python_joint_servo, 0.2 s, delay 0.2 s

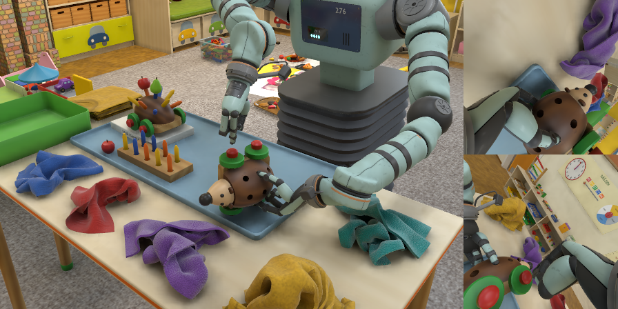R joints 115 14 -101 54 100 -61 71, 648 103 194, 4 -8 -100, 95 31 2, 0, tips 21 39 70, 14 42 105, 5 37 67. L joints 55 38 -31 50 142 -86 115, 626 156 87, 10 -98 19, -2 19 98, 34, tips 14 -7 104, 14 -69 105, 6 -38 53. Torso joints 191. Base. Camera 1278 658 609, -66 -58 -47, -66 75 -1
right.servo_j([2.016, 0.238, -1.756, 0.934, 1.738, -1.064, 1.232])
right.gripper.move(0.000)
right.move_thumb(0.021, 0.039, 0.070)
right.move_index(0.014, 0.042, 0.105)
right.move_middle(0.005, 0.037, 0.067)
left.servo_j([0.961, 0.663, -0.546, 0.873, 2.485, -1.504, 2.015])
left.gripper.move(0.034)
left.move_thumb(0.014, -0.007, 0.104)
left.move_index(0.014, -0.069, 0.105)
left.move_middle(0.006, -0.038, 0.053)
torso.move(0.191)
base.move(0.000, 0.000, 0.000)

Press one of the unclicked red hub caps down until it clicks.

right.servo_j([2.041, 0.321, -1.830, 1.138, 1.488, -0.914, 1.489])
right.move_thumb(0.018, 0.037, 0.068)
right.move_index(0.014, 0.041, 0.105)
right.move_middle(0.005, 0.036, 0.063)
left.servo_j([0.958, 0.663, -0.543, 0.878, 2.482, -1.498, 2.009])
left.gripper.move(0.018)
left.move_thumb(0.013, -0.036, 0.098)
left.move_index(0.016, -0.045, 0.102)
